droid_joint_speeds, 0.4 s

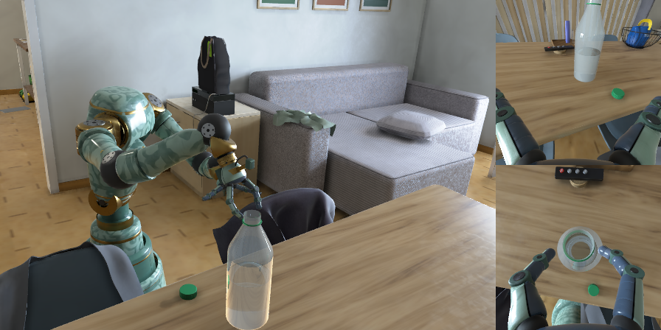R joints 97 53 -53 61 -127 90 -64, 545 -439 258, 50 -28 -82, -49 -87 0, 44, tips 0 -30 97, 0 26 97. L joints 57 1 -57 92 -147 35 -79, 462 -209 161, 48 -86 -16, -87 -48 0, 83, tips 0 73 79, 0 -73 80. Torso joints 264. Camera 685 -1190 656, -18 91 -37, 98 21 4

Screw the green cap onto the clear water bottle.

[-0.02, -0.04, -0.02, -0.12, -0.01, -0.09, -0.04, 0.62, 0.000, 0.015, 0.000, 0.000, 0.001, 0.000, 0.00, 0.00, 0.00, 0.00, 0.00, 0.00, 0.00, 0.00, 0.000, 0.000, 0.000, 0.000, 0.000, 0.000, 0.000]
